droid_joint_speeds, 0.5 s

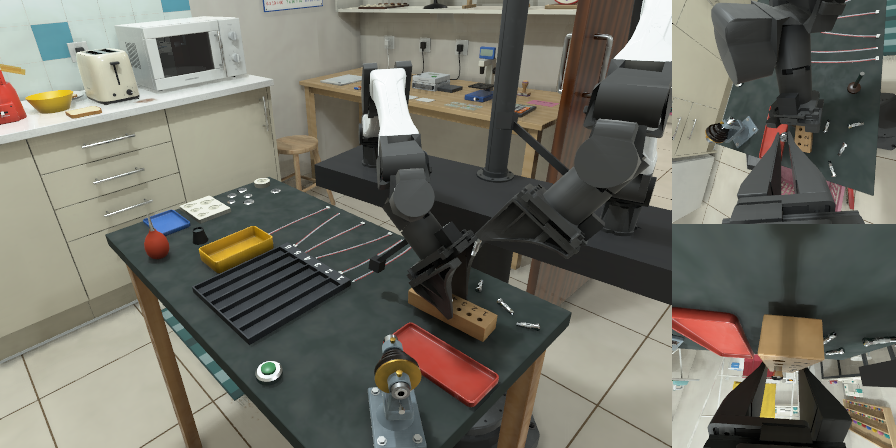R joints 44 59 55 29 58 -33, 444 171 839, -1 73 -68, -100 2 3, 39. L joints -6 7 109 44 57 97, 441 208 988, 34 -51 -79, -94 -20 -28, 11. Camera 978 446 1311, -62 -62 -47, -68 73 -5

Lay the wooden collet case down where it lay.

[-0.09, -0.28, 0.13, 0.15, -0.04, -0.07, 0.53, 0.16, -0.02, 0.11, -0.18, 0.06, 0.15, 0.89]
